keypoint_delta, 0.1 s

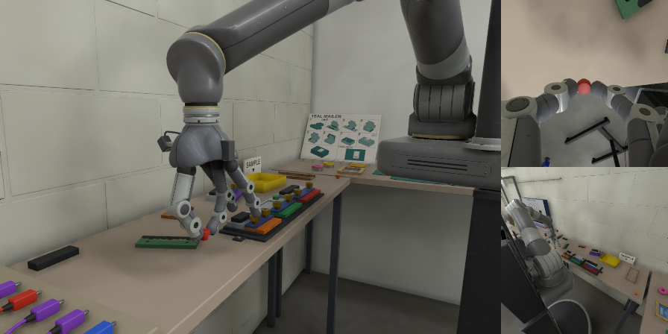R -77 199 561, 1 100 2, 60 -2 80, 15, tips 0 -21 175, 30 110 168, 0 17 178, -30 111 167. Base. Camera 1085, 0 17 99, 100 -1 0

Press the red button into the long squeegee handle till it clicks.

R521495553510500514495501490t500503499i500500500m500497499r500500500 B500500500
